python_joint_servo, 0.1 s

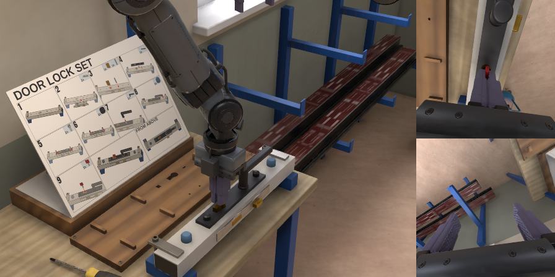R joints 30 -11 -23 78 6 -110 19, 547 -24 1225, 0 0 -100, 0 100 0, 94. L joints 26 74 -100 112 -19 -36 -145, 139 369 993, 1 0 -100, -94 -35 -1, 5. Torso joints 772. Base. Camera -653 919 1719, 71 -47 -52, -55 -83 0
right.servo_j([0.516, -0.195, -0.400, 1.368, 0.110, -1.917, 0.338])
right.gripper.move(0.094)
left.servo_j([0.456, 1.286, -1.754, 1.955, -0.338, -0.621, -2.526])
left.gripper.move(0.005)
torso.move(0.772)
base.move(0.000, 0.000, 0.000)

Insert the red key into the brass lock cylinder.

left.servo_j([0.455, 1.284, -1.754, 1.953, -0.337, -0.622, -2.526])
left.gripper.move(0.022)
